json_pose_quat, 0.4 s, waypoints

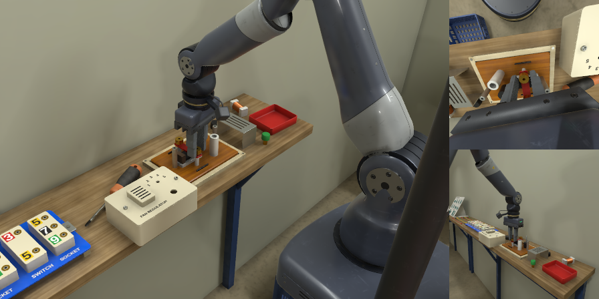R 501 94 66, 1 1 -100, -28 96 0, 27. Base. Camera -242 671 720, 61 -55 -57, -64 -76 4
{"arm": {"position": [0.501, 0.094, 0.066], "rotation": [0.006, -0.144, 0.990, 0.002], "gripper": 0.027}, "base": [0.000, 0.000, 0.000]}

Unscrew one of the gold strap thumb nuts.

{"arm": {"rotation": [0.002, 0.340, 0.940, 0.003]}}
